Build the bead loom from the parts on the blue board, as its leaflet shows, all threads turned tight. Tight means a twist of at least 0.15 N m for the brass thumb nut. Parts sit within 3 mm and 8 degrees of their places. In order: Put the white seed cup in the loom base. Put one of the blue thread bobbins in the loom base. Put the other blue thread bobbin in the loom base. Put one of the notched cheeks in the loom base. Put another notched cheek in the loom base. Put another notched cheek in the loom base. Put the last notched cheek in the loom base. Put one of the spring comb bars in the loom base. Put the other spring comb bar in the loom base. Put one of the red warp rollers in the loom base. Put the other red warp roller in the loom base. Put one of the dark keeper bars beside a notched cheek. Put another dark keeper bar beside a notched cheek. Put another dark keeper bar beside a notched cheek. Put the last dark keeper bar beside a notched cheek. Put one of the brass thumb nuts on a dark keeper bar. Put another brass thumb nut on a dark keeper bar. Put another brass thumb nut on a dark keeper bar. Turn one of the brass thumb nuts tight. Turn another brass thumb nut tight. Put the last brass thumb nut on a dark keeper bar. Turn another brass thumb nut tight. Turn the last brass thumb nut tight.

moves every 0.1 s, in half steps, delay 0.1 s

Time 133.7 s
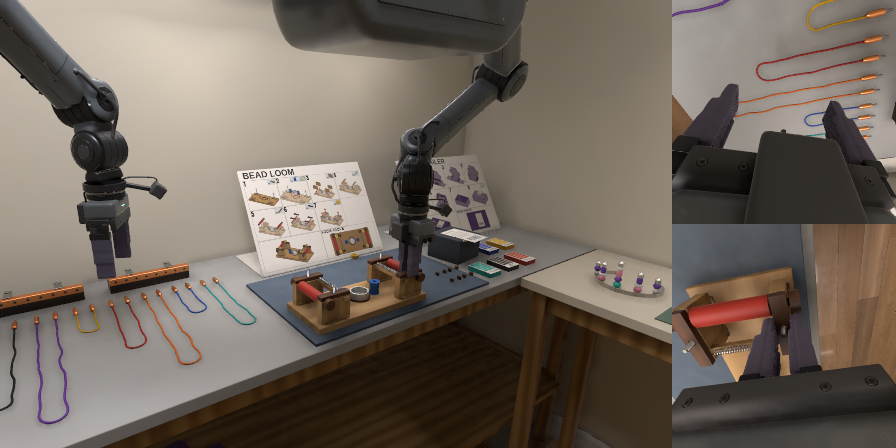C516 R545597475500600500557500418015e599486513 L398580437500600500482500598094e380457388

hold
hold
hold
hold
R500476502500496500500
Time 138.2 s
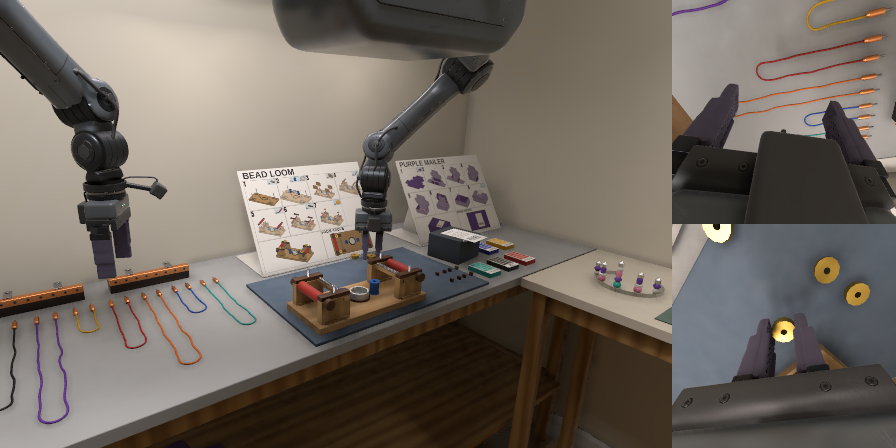C516 R526602517499600500600501504024e581481523 L398580437500600500482500598094e380457388

R464462453500462498500
R462468452500462500500
R464474451498462500500
R464476451498462500500
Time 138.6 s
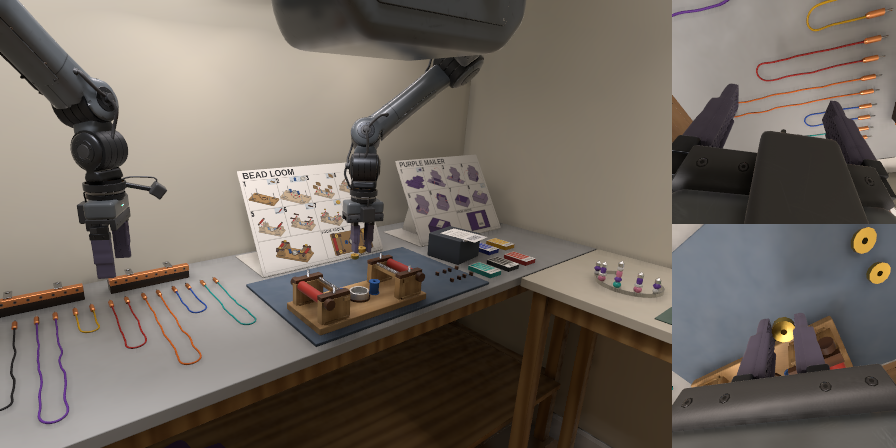C516 R518594506500600500594500533024e574478525 L399580437500600500482500598094e380457388

R462478450500462500500
R464480453500462500500
R464482453500462500500
R464484453500464500500
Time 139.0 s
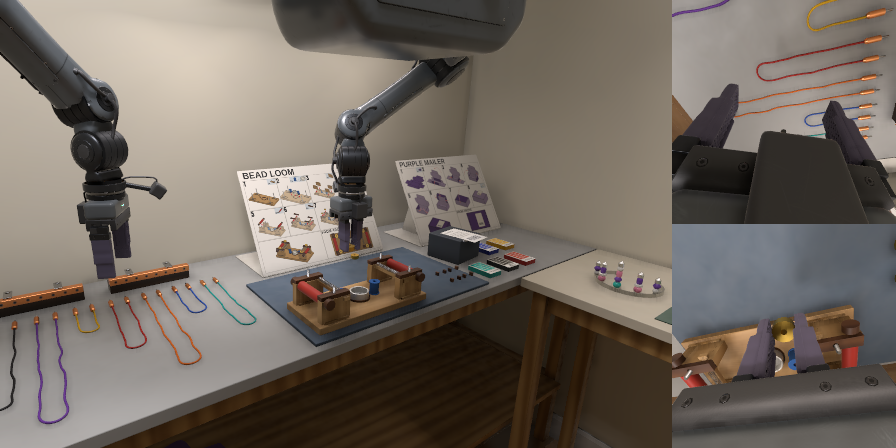C516 R510590496500600500581500559024e564478525 L398580437500600500482500598094e380457388

R464484451500464500500
R462484450500462500500e440498495
R461486448500462500500e438496494
R461488448500462500500
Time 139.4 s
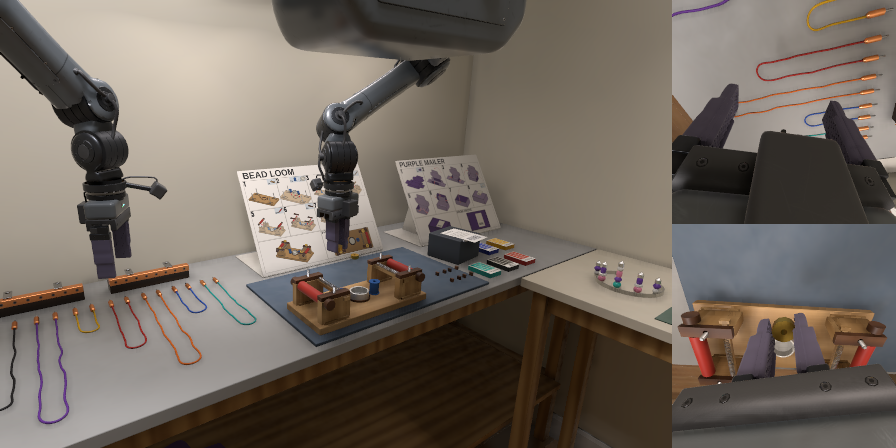C516 R501586484500600500560500580024e552478524 L398580437500600500482500598094e380457388

R461488446500462500500
R457488444500462500500
R457490442500464500500
R461494446500470500500
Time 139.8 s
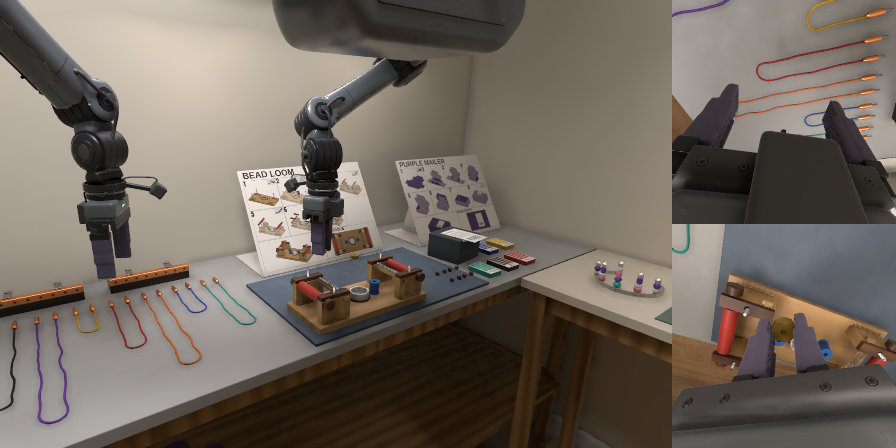C516 R492584472500600500535500594024e537479519 L398580437500600500482500598094e380457388

R468502455500476500500
R480518474500486500500
R495528491
R500520500
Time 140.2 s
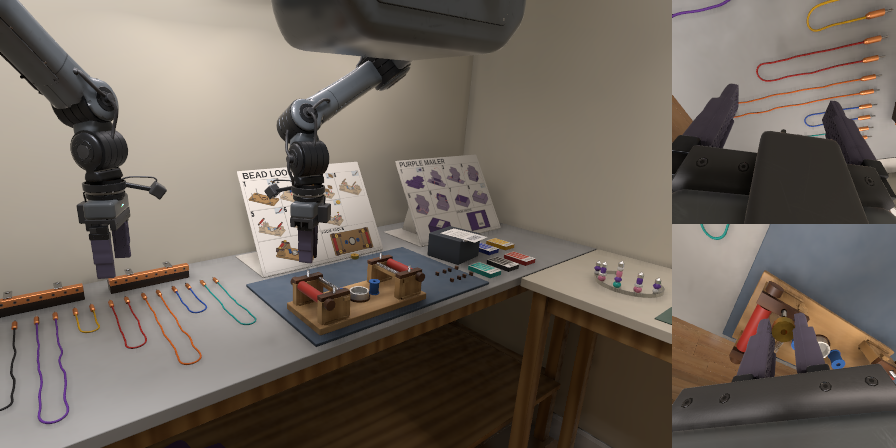C516 R488587466500600500524500597024e530482515 L398580437500600500482500598094e380457388

hold
R500500502500498500500
hold
R500500500
